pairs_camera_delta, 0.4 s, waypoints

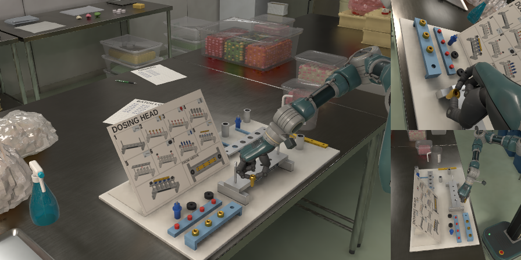R 179 154 1363, 1 89 45, -100 4 -5, 7, tips 18 31 107, 18 61 108, 6 43 64, -10 41 58, -21 39 53. Base. Camera 861, -1 -89 -45

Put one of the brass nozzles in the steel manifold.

position x=+55 y=-47 z=+75 rotation rx=-0.1 ry=-2.1 rz=-0.9 grip=-7 thumb thumb_x=+0 thumb_y=+6 thumb_z=-4 index index_x=+2 index_y=-10 index_z=-5 middle middle_x=+0 middle_y=+1 middle_z=-2 ring ring_x=-1 ring_y=+2 ring_z=-2 little little_x=+0 little_y=+1 little_z=-1 | base forward=+0 left=+0 turn_left=+0.0
